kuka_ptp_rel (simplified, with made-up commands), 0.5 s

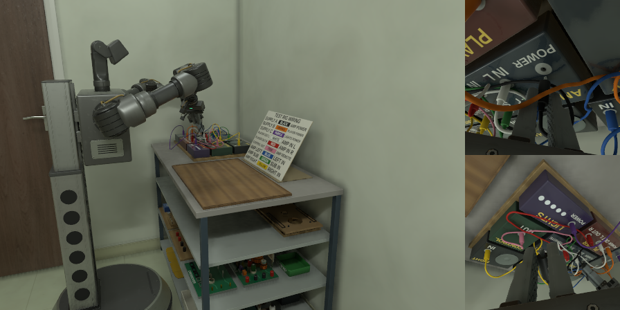R joints 112 -8 -88 89 -67 0 137, 498 176 224, 30 42 -86, -82 58 0, 12. L joints 108 55 -125 56 -54 40 56, 635 549 103, 34 -37 -86, 73 69 -1, 12. Torso joints 634. Base. Camera 39 -1516 501, 35 90 -26, 93 -36 0

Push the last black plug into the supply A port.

R: PTP_REL {A1 -0.05, A2 0.05, A3 -0.02, A4 -0.04, A5 0.04, A6 0.02, A7 -0.08}
R: GRIP(0.2)
L: PTP_REL {A1 0.92, A2 1.18, A3 -0.09, A4 1.52, A5 -0.81, A6 -0.32, A7 -0.92}
L: GRIP(0.0)
